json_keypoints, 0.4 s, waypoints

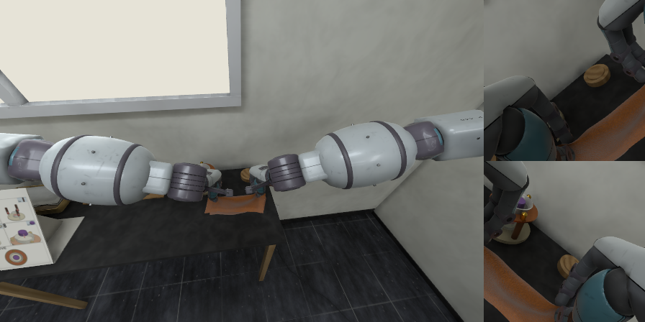R 545 -104 172, 0 -1 -100, 98 18 0, 0, tips 22 52 151, 29 72 154, 6 69 153. L 538 64 172, 1 0 -100, -99 14 -1, 0, tips 23 -50 152, 29 -71 154, 6 -68 153. Base. Head -5 42. Camera 160 -7 693, 74 -6 -67, -9 -100 0
{"right": {"points": [545.0, -103.3, 291.5, 535.1, -105.9, 171.6, 554.8, -102.2, 171.5], "thumb": [22.3, 51.7, 151.2], "index": [29.4, 72.5, 154.2], "middle": [6.3, 69.4, 152.7]}, "left": {"points": [537.7, 63.1, 292.4, 528.5, 65.0, 172.4, 548.3, 62.3, 172.5], "thumb": [22.7, -50.4, 151.8], "index": [29.4, -71.2, 154.1], "middle": [6.1, -68.4, 152.7]}, "base": [0.0, 0.0, 0.000], "head": [-0.087, 0.733]}

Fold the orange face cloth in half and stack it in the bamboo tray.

{"right": {"points": [554.8, -99.7, 320.2, 544.9, -102.2, 200.2, 564.6, -98.6, 200.2], "thumb": [23.6, 69.3, 144.1], "index": [29.0, 56.4, 148.0], "middle": [5.8, 66.4, 151.4]}, "left": {"points": [547.5, 66.7, 321.2, 538.3, 68.7, 201.2, 558.1, 65.8, 201.3], "thumb": [23.8, -69.9, 144.1], "index": [29.5, -56.4, 148.8], "middle": [6.4, -63.8, 150.7]}, "base": [0.1, 0.2, 0.000]}
